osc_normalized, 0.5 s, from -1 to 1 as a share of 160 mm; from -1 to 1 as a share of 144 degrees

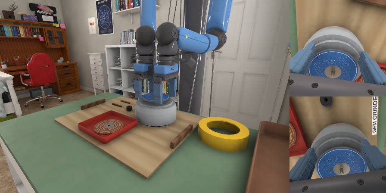R 431 55 112, 0 -1 -100, -100 -4 0, 90. L 430 154 112, 0 0 -100, 100 3 0, 90. Base. Camera 905 463 295, -71 -63 -31, -65 76 -2

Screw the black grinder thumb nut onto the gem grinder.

[0.003, -0.056, 0.039, 0.000, 0.000, 0.000, -0.92, -0.003, 0.057, 0.043, 0.000, 0.000, 0.000, -0.91, 0.000, 0.000, 0.000]
